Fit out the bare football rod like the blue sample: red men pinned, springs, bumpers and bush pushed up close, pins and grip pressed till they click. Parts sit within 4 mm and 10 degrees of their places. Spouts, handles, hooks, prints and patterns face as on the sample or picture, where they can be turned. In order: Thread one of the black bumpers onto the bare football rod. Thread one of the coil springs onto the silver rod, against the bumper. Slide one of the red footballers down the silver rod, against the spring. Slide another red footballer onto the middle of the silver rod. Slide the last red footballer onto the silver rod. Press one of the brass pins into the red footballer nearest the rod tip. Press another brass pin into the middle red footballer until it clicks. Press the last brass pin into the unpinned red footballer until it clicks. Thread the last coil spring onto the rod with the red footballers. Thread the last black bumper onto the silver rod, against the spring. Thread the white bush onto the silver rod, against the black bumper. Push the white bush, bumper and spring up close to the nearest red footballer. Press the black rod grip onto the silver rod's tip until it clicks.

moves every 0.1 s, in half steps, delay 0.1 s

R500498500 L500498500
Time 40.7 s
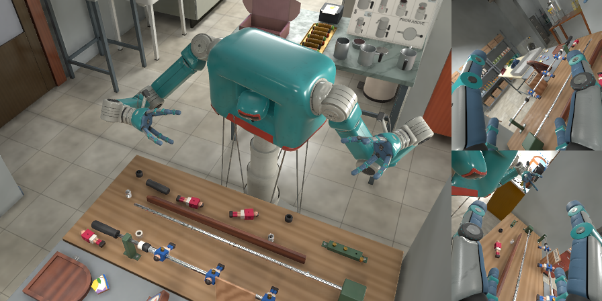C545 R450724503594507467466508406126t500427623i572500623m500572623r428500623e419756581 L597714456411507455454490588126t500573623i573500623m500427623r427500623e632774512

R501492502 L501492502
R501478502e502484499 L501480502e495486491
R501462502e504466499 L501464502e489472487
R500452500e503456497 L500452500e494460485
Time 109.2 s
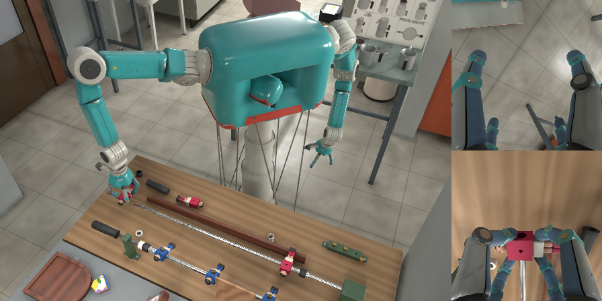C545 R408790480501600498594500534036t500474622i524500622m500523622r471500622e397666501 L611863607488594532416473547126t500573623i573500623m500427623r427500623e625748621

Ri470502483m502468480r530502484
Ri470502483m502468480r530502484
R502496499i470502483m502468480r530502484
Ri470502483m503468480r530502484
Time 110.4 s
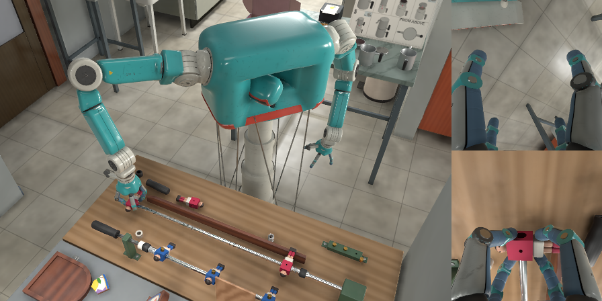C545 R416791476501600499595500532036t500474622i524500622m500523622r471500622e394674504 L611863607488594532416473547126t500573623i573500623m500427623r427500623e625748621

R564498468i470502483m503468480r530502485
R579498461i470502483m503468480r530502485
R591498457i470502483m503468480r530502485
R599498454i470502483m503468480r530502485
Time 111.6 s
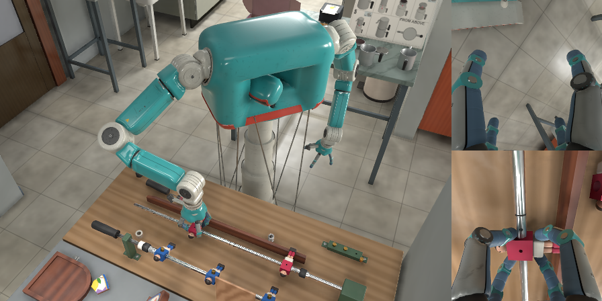C545 R480791445501600499595499530036t500474622i524500622m500523622r471500622e415726484 L611863607488594532416473547126t500573623i573500623m500427623r427500623e625748621

R599498454i470503482m503468480r530503485
R591496457i470503482m503468480r530503485
R578496463498500501500i470503483m504468480r529503485
R563498470496500501500i470503482m504468480r529503485
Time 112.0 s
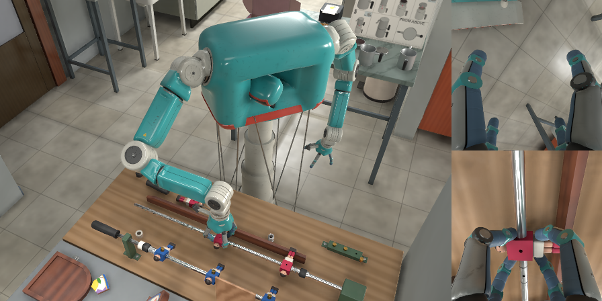C545 R499790437500600499595500530036t500474622i524500622m500523622r471500622e434732473 L611863607488594533416473547126t500573623i573500623m500427623r427500623e625748621

R546498478494500502500t500520491i470503483m504468480r529503485
R530498486494500502500i470503482m504468480r529503485
R519498492i470503482m504468480r529503485
R511498494i470503482m504468480r529503485
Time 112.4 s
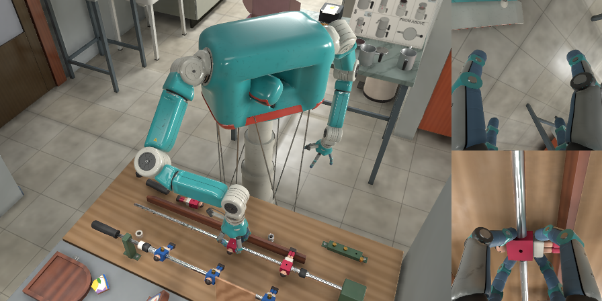C545 R506791434499600496595502530036t500474622i524500622m500523622r471500622e442733470 L611863607488594533416473547126t500573623i573500623m500427623r427500623e625748621

Ri470503483m504468480r529503485
R500498500i469503482m504468480r529503485
Ri469503482m504468480r529503485
Ri470503482m504468480r529503485
Rt500512496i482502492m502481491r517502494
Rt500501500i498500500m500498500r502500500
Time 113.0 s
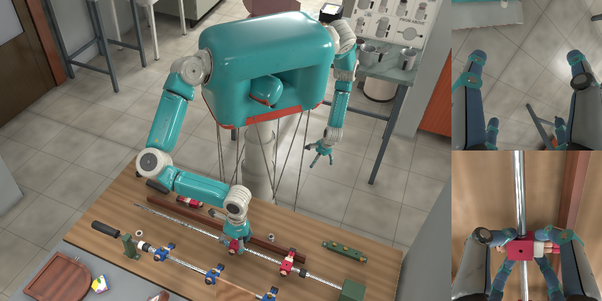C545 R506791434499600496595502530036t500474622i524500622m500524622r471500622e442734469 L611863607488594533416473547126t500573623i573500623m500427623r427500623e625748621

R499498498t500499500i501500500m500501500r499500500
Rt500498500i502500500m500502500r498500500
R500490500t500497499i503500499m500503499r497500499
R500474500t500493500i509500500m500510500r493500500
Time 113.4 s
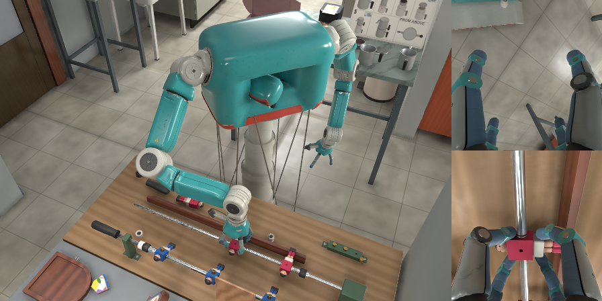C545 R506789433499600496595502530044t500470622i527500622m500527623r468500622e442733469 L611863607488594533416473547126t500573623i573500623m500427623r427500623e625748621

R493464511500490500500t500489500i513500500m500514500r489500500
R478462530501470502500t500492501m500511501r492500501
R462470549503452503500t500496500i506500500m500506500r498500500
R447482561504438505500r501500500
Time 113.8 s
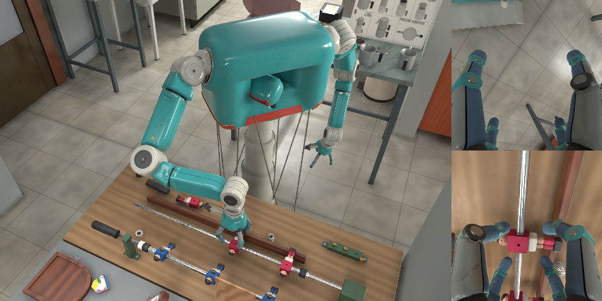C545 R500783441499600496584503554063t500461623i538500623m500538623r460500623e435729470 L611863607488594533416473547126t500573623i573500623m500427623r427500623e625748621

R440488569504428505500r502500500
R440490572505424503500
R440490572507426505500
R441490571507426505500
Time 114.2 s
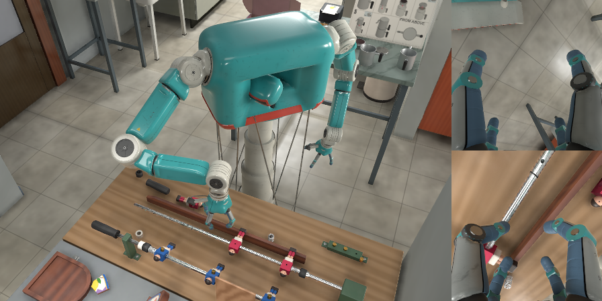C545 R487781456496600498541504591063t500462623i538500623m500539623r462500623e420721475 L611863607488594533416473547126t500573623i573500623m500427623r427500623e625748621

R441490571507426502500
R440494572507426502500
R440504569507426502500
R442520568507426502500
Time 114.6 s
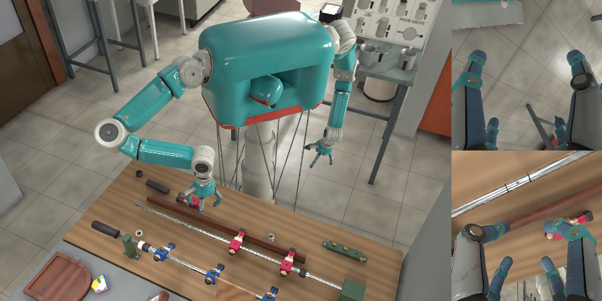C545 R474781472495600499486500599063t500462623i538500623m500539623r462500623e408711482 L611863607488594533416473547126t500573623i573500623m500427623r427500623e625748621

R450526559507436502500
R463522543506454501500
R477514526503474500500
R492506512502488499500
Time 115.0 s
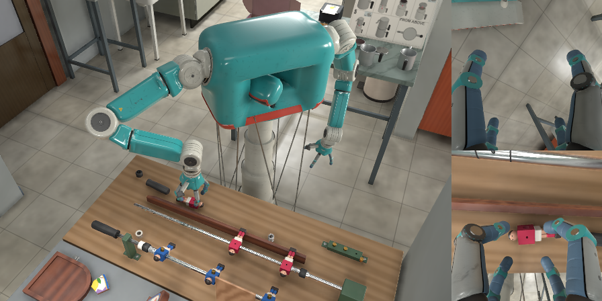C545 R467786480494600501457497590063t500462623i538500623m500539623r462500623e403706487 L611863607488594532416473547126t500573623i573500623m500427623r427500623e625748621

hold
hold
hold
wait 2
R500498497
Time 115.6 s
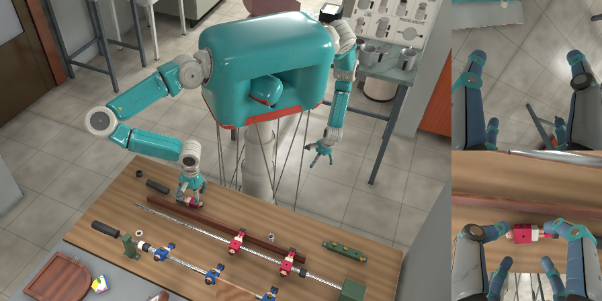C545 R466786480494600501456497590063t500462623i538500623m500539623r462500623e403706488 L611863607488594533416473547126t500573623i573500623m500427623r427500623e625748621

hold
hold
hold
R501508504e505506496
R500520510
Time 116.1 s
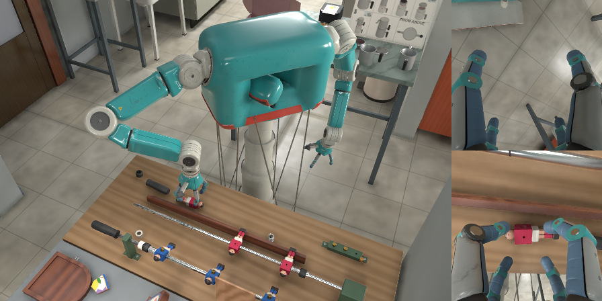C545 R467787480494600501456497590063t500462623i538500623m500539623r462500623e403706487 L611863607488594532416473547126t500573623i573500623m500427623r427500623e625748621

R501532514
R501542517
R499540511
R498532504
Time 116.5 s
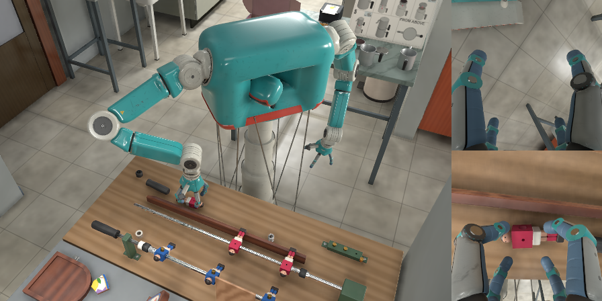C545 R467795483494600501456497590063t500462623i538500623m500539623r462500623e404713489 L611863607488594532416473547126t500573623i573500623m500427623r427500623e625748621

R498522501
R500512500498500501500
hold
R500500500
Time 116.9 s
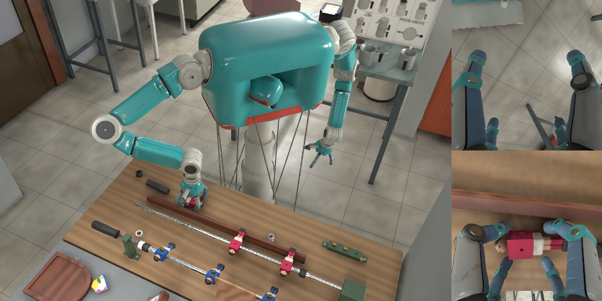C545 R467799483494600501456497590063t500462623i538500623m500539623r462500623e405715490 L611863607488594533416473547126t500573623i573500623m500427623r427500623e625748621

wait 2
Rt500503500i496500500m500496500r504500500
Rt500504500m500495500
Rr504500500
Rt500504500i496500500m500495500r504500500
